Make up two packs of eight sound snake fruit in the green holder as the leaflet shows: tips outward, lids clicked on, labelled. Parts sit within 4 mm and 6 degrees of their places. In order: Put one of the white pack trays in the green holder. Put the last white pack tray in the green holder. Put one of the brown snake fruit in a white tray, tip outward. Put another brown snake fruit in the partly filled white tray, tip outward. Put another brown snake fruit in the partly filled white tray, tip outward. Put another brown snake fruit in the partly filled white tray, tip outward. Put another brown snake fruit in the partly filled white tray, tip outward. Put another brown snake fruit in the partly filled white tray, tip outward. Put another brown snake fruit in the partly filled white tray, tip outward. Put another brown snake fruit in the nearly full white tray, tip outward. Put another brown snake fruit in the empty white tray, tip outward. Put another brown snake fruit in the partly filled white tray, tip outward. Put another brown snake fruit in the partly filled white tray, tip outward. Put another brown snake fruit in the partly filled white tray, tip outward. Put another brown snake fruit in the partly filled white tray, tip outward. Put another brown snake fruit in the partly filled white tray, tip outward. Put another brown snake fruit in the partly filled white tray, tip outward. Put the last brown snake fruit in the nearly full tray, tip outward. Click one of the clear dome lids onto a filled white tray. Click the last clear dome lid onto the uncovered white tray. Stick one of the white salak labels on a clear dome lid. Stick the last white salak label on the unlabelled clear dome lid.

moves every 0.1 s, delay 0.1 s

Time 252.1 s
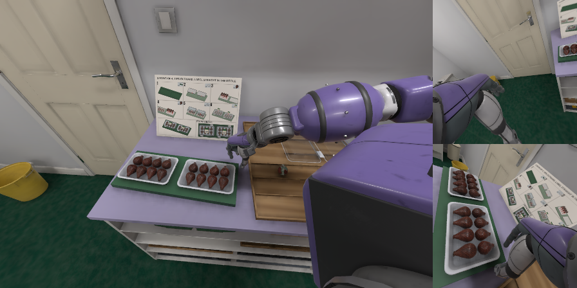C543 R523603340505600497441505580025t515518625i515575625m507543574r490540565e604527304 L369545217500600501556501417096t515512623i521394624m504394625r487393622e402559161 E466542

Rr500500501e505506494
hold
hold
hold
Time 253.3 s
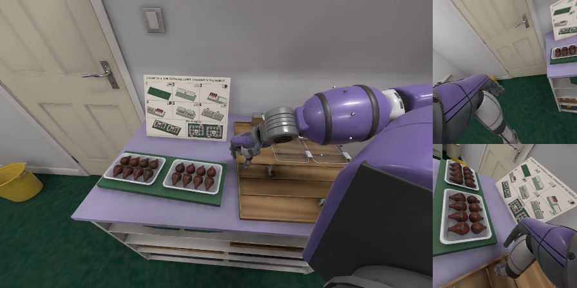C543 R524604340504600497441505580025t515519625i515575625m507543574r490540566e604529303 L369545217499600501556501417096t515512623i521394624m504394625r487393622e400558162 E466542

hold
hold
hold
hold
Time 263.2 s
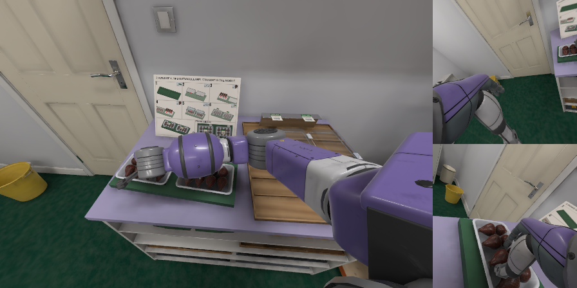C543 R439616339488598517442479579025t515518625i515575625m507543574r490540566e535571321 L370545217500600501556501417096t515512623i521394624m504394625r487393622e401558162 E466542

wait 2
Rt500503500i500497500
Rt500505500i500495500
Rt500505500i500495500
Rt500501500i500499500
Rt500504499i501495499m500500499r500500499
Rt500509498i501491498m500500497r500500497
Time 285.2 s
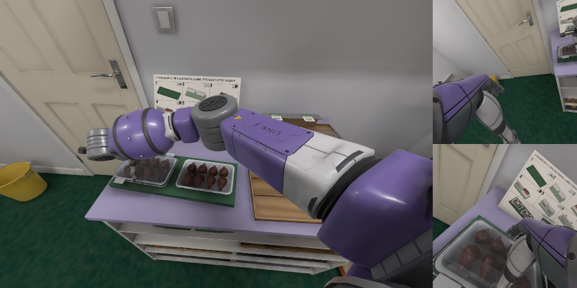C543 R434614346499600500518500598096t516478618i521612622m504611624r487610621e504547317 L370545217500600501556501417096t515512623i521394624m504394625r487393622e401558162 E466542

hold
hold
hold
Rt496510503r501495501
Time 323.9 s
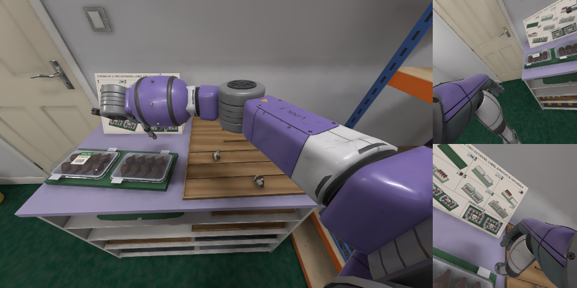C543 R449590371502599515517485597033t515523624i524571625m506571625r490540566e520541326 L370545217500600501556501417096t515512623i521394624m504394625r487393622e401559162 E466542

R535497544510497499500t500499500i500501500m500501500r500500501e530499510
R537498541510497499500m500501500e531500509
R539498539510497499500t500499500e534500507
R541497537510497499500e534500506
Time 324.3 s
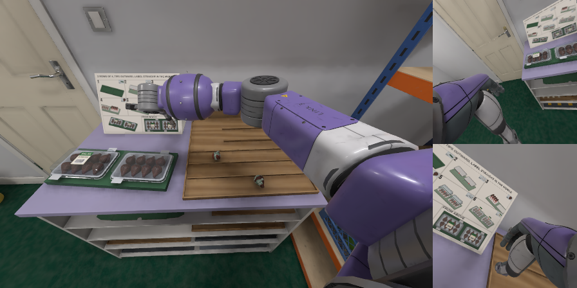C543 R464589389504596529512471595034t515522624i524571625m506571625r490540566e534541329 L370545217500600501556501417096t515512623i521394624m504394625r487393622e401559162 E466542

R543499535510497499500e537501504
R544500531510497499500e537502502
R546499529510497499500e540502499
R549500527510497500500e542502497
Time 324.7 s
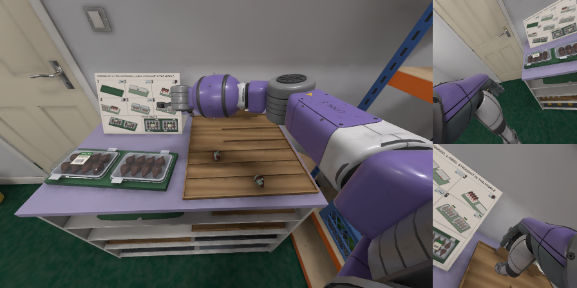C543 R483588404504590543507457590034t515522624i524571625m506571625r490540566e550541330 L370545217500600501556501417096t515512623i521394624m504394625r487393622e401559162 E466542

R549500524510497500500e541502495
R551500521510498500500e538502494
R552501519510497500500e539502491
R553501516510497500500e538503489
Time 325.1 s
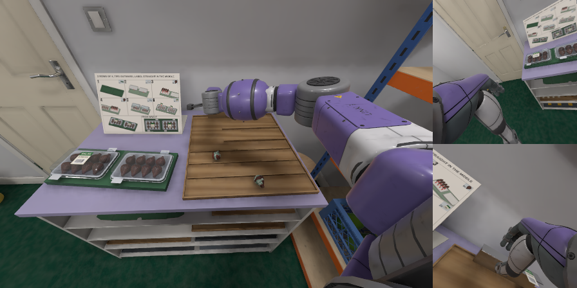C543 R505587414502583555504445583034t515522624i524571625m506571625r490540566e567542327 L370545217500600501556501417096t515512623i521394624m504394625r487393622e401559162 E466542

R555502514510497500500e536503488
R554502512510497500500
R556502510510497500500
R555502507510497500500
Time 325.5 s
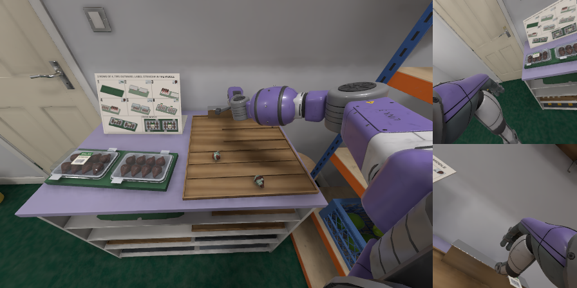C543 R528588420500574567500433574034t515522624i524571625m506571625r490540566e582543321 L369545217500600501556501417096t515512623i521394624m504394625r487393622e401559162 E466542

R552502505509497500500
R542502503507498501500
R530502502505499501500
R515501501503499500500
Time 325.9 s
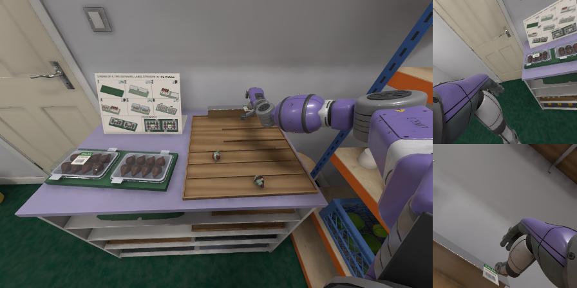C543 R547588422497566575498425566034t515522624i524571625m506571625r490540566e591544315 L369545217500600501556501417096t515512623i521394624m504394625r487393622e401559162 E466542

hold
hold
hold
hold
hold
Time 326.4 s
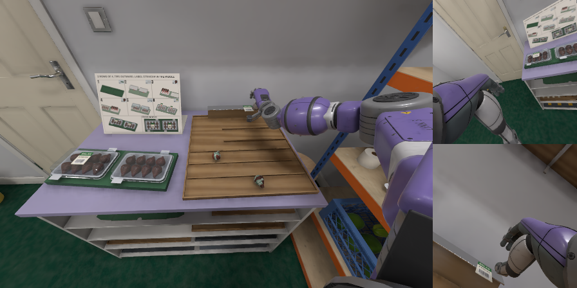C543 R550589423497565576497424565034t515522624i524571625m506571625r490540566e592544315 L369545217500600501556501417096t515512623i521394624m504394625r487393622e401559162 E466542

R499500501
hold
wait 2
R500510502
R500521505e489507506
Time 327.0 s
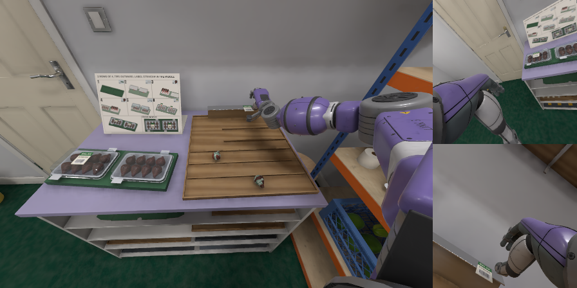C543 R550589423497565576497424565034t515522624i524571625m506571625r490540566e591545315 L369545217500600501556501417096t515512623i521394624m504394625r487393622e401559162 E466542

R501529506e485511508
R501528508e483514508
R500527512e479516509
R499521516
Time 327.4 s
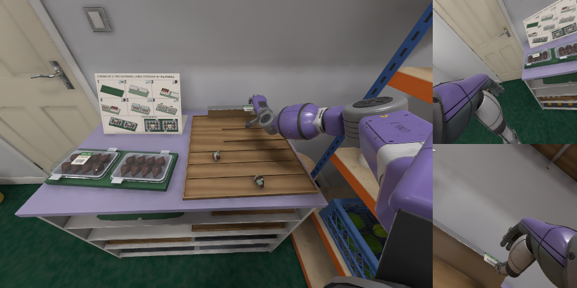C543 R550600426497565576497424565034t515522624i524571625m506571625r490540566e583551319 L369545217500600501556501417096t515512623i521394624m504394625r487393622e401559162 E466542

R499513516
R500507515
R500503513
R499502511
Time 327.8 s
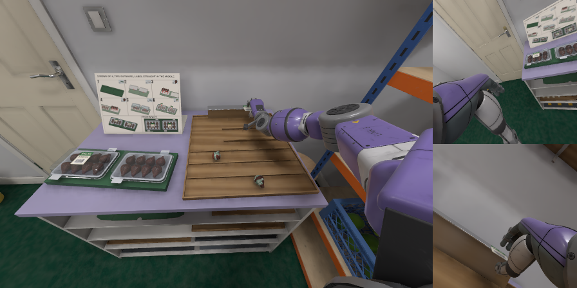C543 R550605433496565576497424565034t515522624i524571625m506571625r490540566e575555322 L370545217500600501556501417096t515512623i521394624m504394625r487393622e401559162 E466542

R499501507
hold
hold
hold
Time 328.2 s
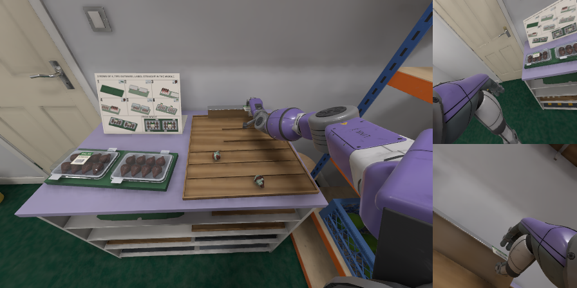C543 R549606435497565576497424565034t515522624i524571625m506571625r490540566e573556322 L370545217500600501556501417096t515512623i521394624m504394625r487393622e401559162 E466542

hold
Rt500503500i500498500m500498500
Rt500505500i500495500m500495500
Rt500505500
Rt500505500i500495500m500495500
Rt500504500i500495500m500495500
Rt500504500i500495500m500495500
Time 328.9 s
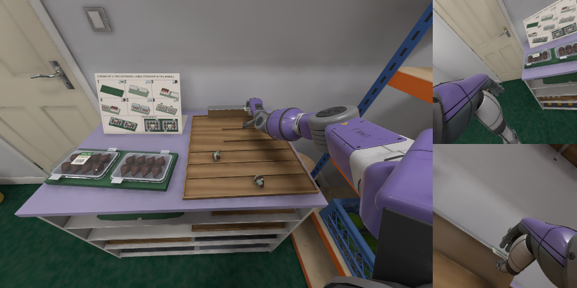C543 R549606435497565576497424565022t515528624i524566625m506566625r490540566e573556322 L370545217500600501556501417096t515512623i521394624m504394625r487393622e401559162 E466542

Rt500504500i500495500m500495500
Rt500504500i500495500m500495500
Rt500504500i500495500m500495500
Rt500504500i500495500m500495500
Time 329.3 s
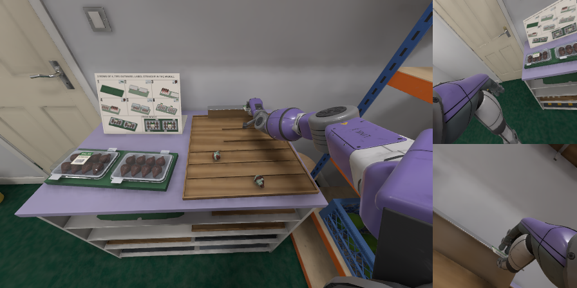C543 R549606435497565576497424565011t515533624i524559625m506559625r490540566e573556322 L370545217500600501556501417096t515512623i521394624m504394625r487393622e401559162 E466542

Rt500504500i500495500m500495500
Rt499505500i500495500m500495500
Rt499505500i500495500m500495500
Rt500505500
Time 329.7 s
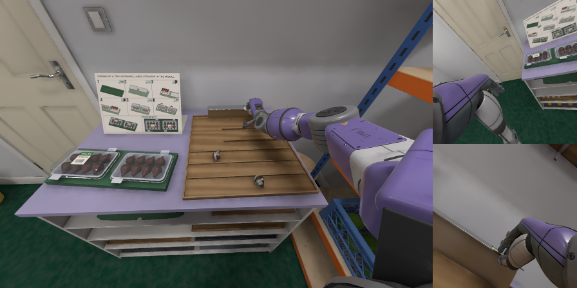C543 R549606435497565576497424565001t515538625i524554626m506553626r490540566e573556322 L370545217500600501556501417096t515512623i521394624m504394625r487393622e401559162 E466542

Rt500503499i499498499m500498499
Rt501504498i499497498m500498498r500500497
R500500501
R500494500r500500497
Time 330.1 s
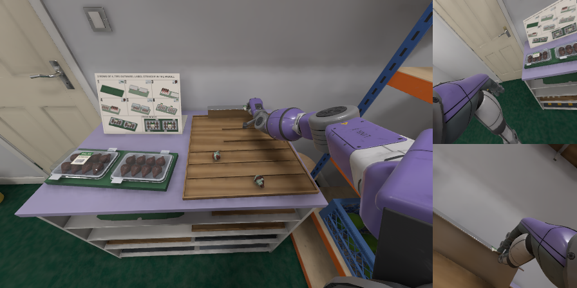C543 R549606435497565576497424565000t515539624i524553625m506553625r490540565e573556322 L370545217500600501556501417096t515512623i521394624m504394625r487393622e401559162 E466542

R500486498i499498499r500500497
R500475492
R499468486r500501498
R488468480498501500500
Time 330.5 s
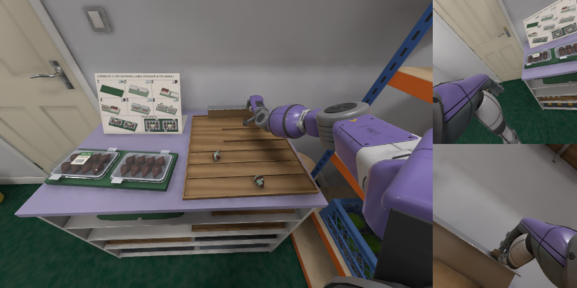C543 R549598433497565576497424565000t515539624i523552625m507553625r490540561e581550320 L370545217500600501556501417096t515512623i521394624m504394625r487393622e401559162 E466542

R475471476496501500500e518478494
R462475473494502500500e508481499
R457480473493502500500e500486502
R455484472492502500500e495491504
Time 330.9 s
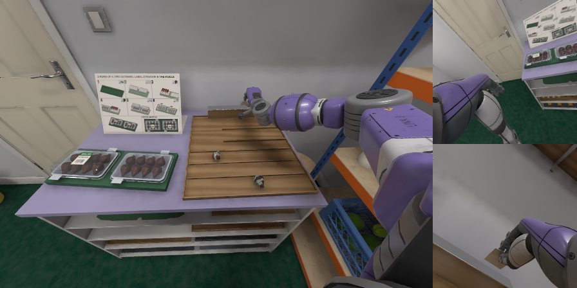C543 R538587422498569572499428569000t515540624i523552625m507552625r490541561e586542319 L370545217500600501556500417096t515512623i521394624m504394625r487393622e401559162 E466542

R453484472492502500500e490491506
R452487471492502500500e484493509
R453489472493502500500e479494511
R452491471492502500500e474497512
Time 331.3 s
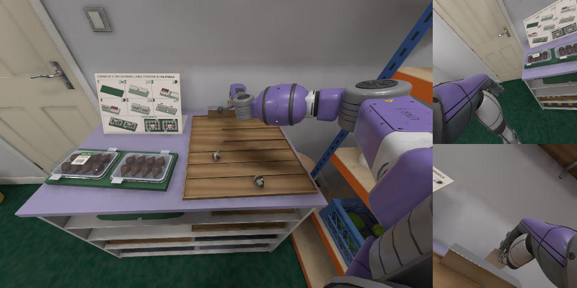C543 R518581410500577564501436577000t515540624i523552625m507552625r490541561e579540323 L369545217500600501556501417096t515512623i521394624m504394625r487393622e401559162 E466542

R453493471492502500500e471496512
R453495471492502500500e467496512
R452497471492502500500e464498511
R452498471493502501500e459499510
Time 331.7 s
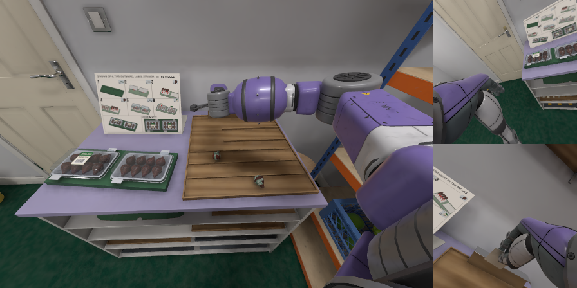C543 R498578397502584555504445583000t515540624i523552625m507552625r490541561e566538328 L370545217500600500556500417096t515512623i521394624m504394625r487393622e401559162 E466542

R453500471493502501500e458498508
R453502471493502500500
R452504471492502500500
R454507472492502501500
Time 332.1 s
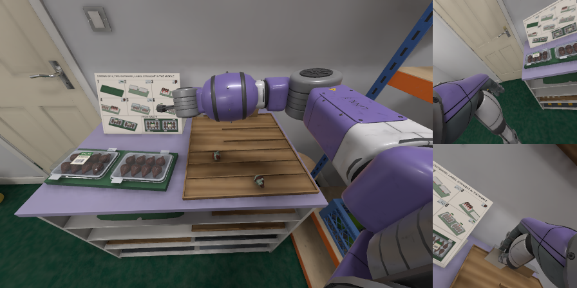C543 R478579385502589546507454588000t515540624i523552625m507552625r490541561e547539330 L370545217500600500556501417096t515512623i521394624m504394625r487393622e401558162 E466542

R453509471492502501500e453502497
R454511472493502501500e453501494
R455511472493502501500
R455514471493502501500
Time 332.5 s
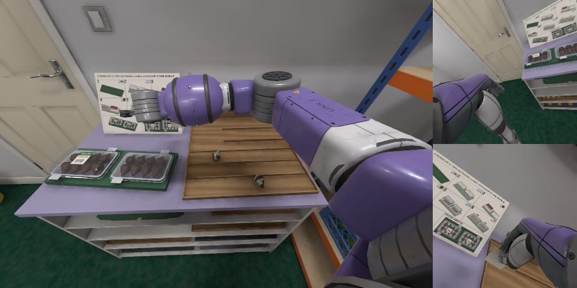C543 R458583372502593536510464593000t515540624i523552625m507552625r490541561e527540328 L370545217500600500556501417096t515512623i521394624m504394625r487393622e401558162 E466542

R455516472493502501500
R456518473493502501500
R459517475493501501500e458506478
R467515479495501501500
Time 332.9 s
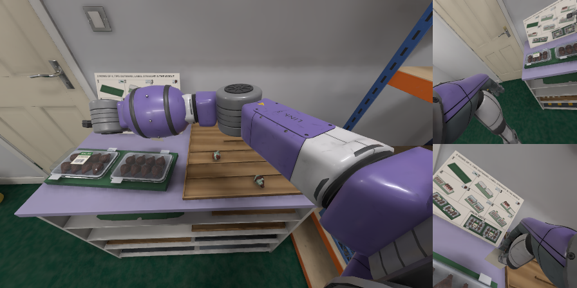C543 R439590360502597525514475596000t515540624i523552625m507552625r490541561e508545320 L370545217500600500556501417096t515512623i521394624m504394625r487393622e401558162 E466542

R477510485497501501500
R489506493
R496502498
hold
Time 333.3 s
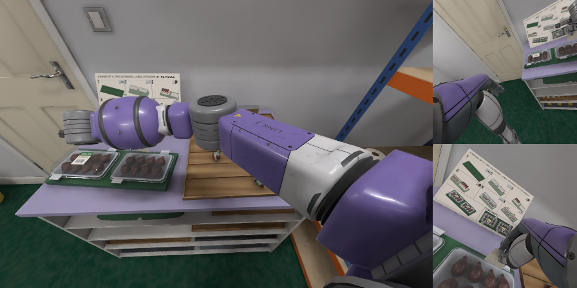C543 R431594355502598521515479597000t515540624i523552625m507552625r490541561e502546316 L369545217500600501556501417096t515512623i521394624m504394625r487393622e401559162 E466542

hold
R500506498499497500500
R500513496497494499500
R501514494496495499500
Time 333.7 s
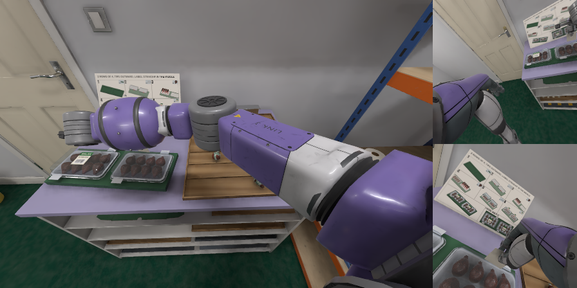C543 R430596354501598520512480597000t515540624i523552625m507552625r490541561e503548316 L369545217500600501556501417096t515512623i521394624m504394625r487393622e401559162 E466542

R500510491496498500500
R499509489495500500500
R499509489495500500500
R499509491495500500500
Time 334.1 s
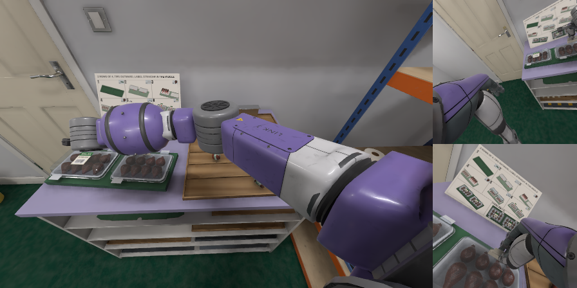C543 R430601350501599514509486599000t515539624i523552625m507552625r490541561e503550316 L369545217500600501556501417096t515512623i521394624m504394625r487393622e401559162 E466542

R500510492495500501500
R500510492495500501500
R500510493496500500500t500502499i500499500m499498499
R499506496
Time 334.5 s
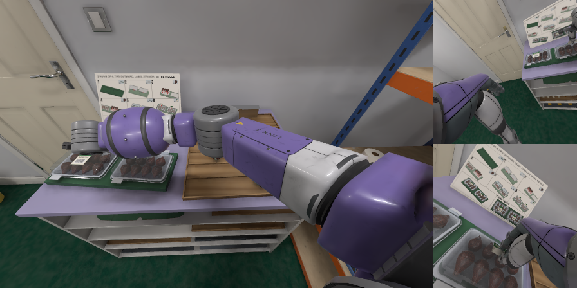C543 R430605347500600507509493599000t515539624i523552625m506552625r490541561e503552316 L369545217500600501556501417096t515512623i521394624m504394625r487393622e401559162 E466542

R499503499499500500500
hold
Rt501503500
hold
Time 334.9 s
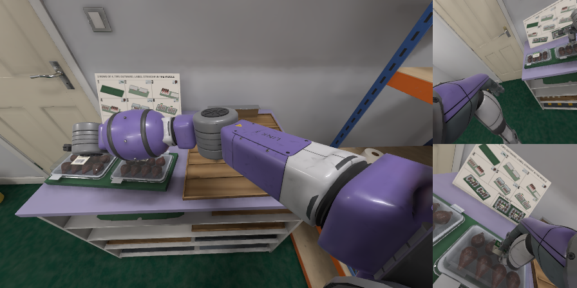C543 R430606346500600505509495599000t514539624i523552625m506552625r490541561e503552315 L369545217500600501556501417096t515512623i521394624m504394625r487393622e401559162 E466542

R500503499498500500500
R500506498496500500500
R500508498496500500500
R500507498t500503499i500498499
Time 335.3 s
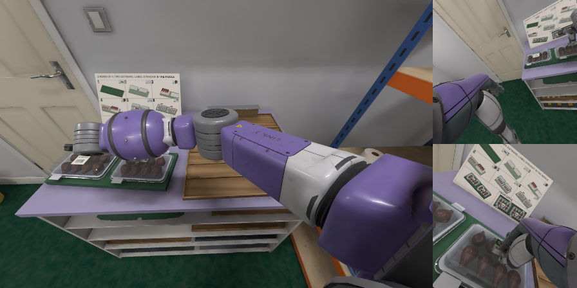C543 R430608345500600502509498600000t515539624i524553625m506552625r490541561e503553315 L369545217500600501556501417096t515512623i521394624m504394625r487393622e401559162 E466542

R500504499499500500500
hold
Rm500497499
R500503499
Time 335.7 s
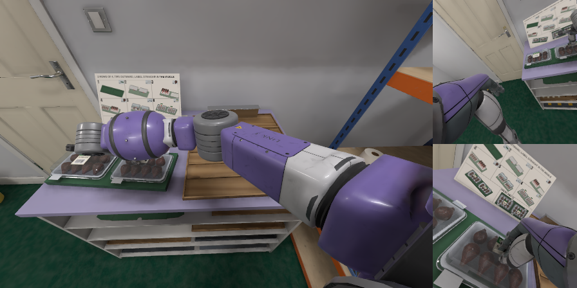C543 R430609345500600500509500600000t515540624i524553625m506552625r490541561e503554315 L369545217500600501556501417096t515512623i521394624m504394625r487393622e401559162 E466542

Rt500502500m500498500
Rt500501500i500499500m500499500
Rt500499500i500501500m500501500
Rt500498500i500502500m500501500
Rt500497500i500502500m500502500
Rt500496500i500503500m500503500
Rt500492500i501508500m500508500r500500501
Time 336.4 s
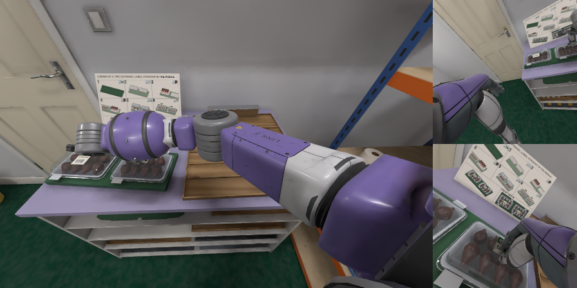C543 R430609345500600500509500600000t515540624i524554625m506554625r490541561e503554315 L369545217500600501556501417096t515512623i521394624m504394625r487393622e401559162 E466542

Rt500484500i501515500m500515500r500499503
Rt501477500i501523500m500522500r500499504
Rt501471499i499529500m500528500
Rt500475499i499527499m500524499r500500502
